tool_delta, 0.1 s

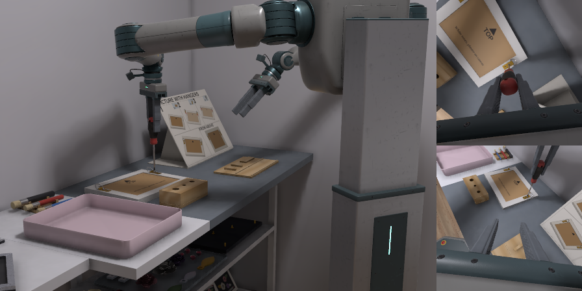R 80 335 2134, -64 71 -29, -41 1 91, 50. L -235 391 2103, 1 100 0, -55 0 83, 33. Base. Camera 580, 0 21 98, 100 0 0

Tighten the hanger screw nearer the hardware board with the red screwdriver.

R500500500 L501499503500501572468 B500500500
